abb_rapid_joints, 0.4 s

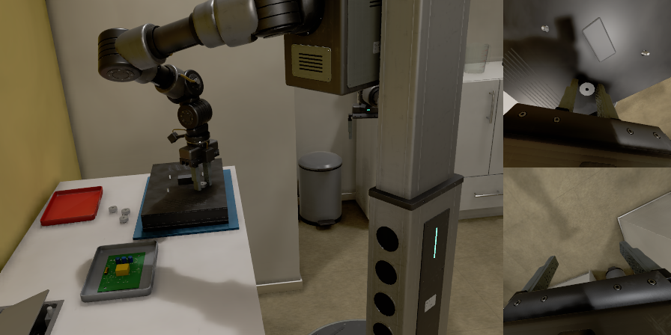R joints 11 10 27 86 20 -101 0, 425 -502 25, 0 0 -100, 74 68 0, 110. L joints 76 35 -116 108 -61 -21 -10, 413 252 75, 0 0 -100, 18 -98 0, 32. Torso joints 831. Base. Camera -717 955 645, 73 -57 -37, -63 -77 -6
T_ROB_R: MoveAbsJ [10.7,9.7,26.7,86.3,19.7,-100.9,0.1], vmax, fine, tool0;
T_ROB_R: g_MoveTo 110.0;
T_ROB_L: MoveAbsJ [75.8,35.2,-115.8,108.0,-60.5,-20.9,-9.8], vmax, fine, tool0;
T_ROB_L: g_MoveTo 31.6;
Set_torso [831.1];
Set_base [0.0,0.0,0.0];

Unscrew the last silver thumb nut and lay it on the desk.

T_ROB_R: MoveAbsJ [10.8,9.6,26.7,86.1,19.7,-100.7,0.0], vmax, fine, tool0;
T_ROB_L: MoveAbsJ [79.5,33.7,-122.4,108.4,-55.2,-19.5,-62.4], vmax, fine, tool0;
Set_torso [832.2];
